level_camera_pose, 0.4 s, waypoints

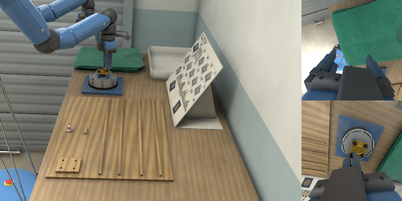R -148 664 1607, 0 100 0, -45 0 89, 9. L -278 640 1919, 0 100 0, 94 0 -35, 94. Base. Camera 777, 3 46 89, 100 -7 0
R463666652500600500455500589009 L430660730500600500594500465094 B500500500

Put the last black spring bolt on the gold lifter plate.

R463667652500600500455500590000
